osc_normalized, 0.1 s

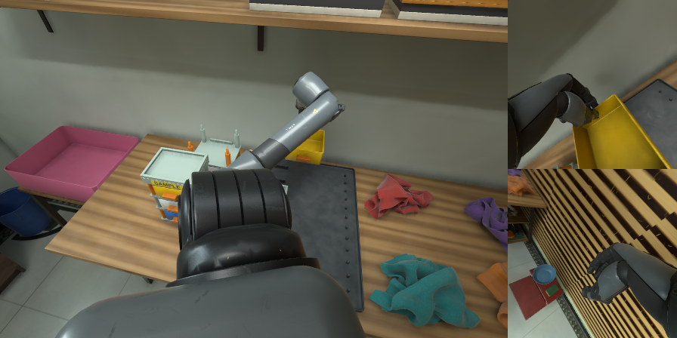R 380 -562 336, 0 3 -100, 100 6 0, 28, tips 17 24 124, 25 69 125, 6 68 125, -13 41 67. L 363 730 249, -1 1 -100, -42 -91 -1, 0, tips 16 -41 123, 24 -54 124, 6 -54 124, -13 -42 57. Base. Head 80 45. Camera 64 80 749, 12 69 -71, 99 -17 0

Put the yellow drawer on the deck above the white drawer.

[0.000, 0.000, 0.000, 0.000, 0.000, 0.000, 0.43, 0.000, 0.000, 0.000, 0.000, 0.000, 0.000, 0.000, 0.000, 0.000, 0.000, 0.000, 0.000, -0.123, 0.044, 0.042, 0.000, 0.000, 0.000, 1.00, 0.000, 0.000, 0.000, 0.000, 0.000, 0.000, 0.000, 0.000, 0.000, 0.000, 0.000, 0.000, 0.000, 0.000, 0.000, 0.000, 0.000]
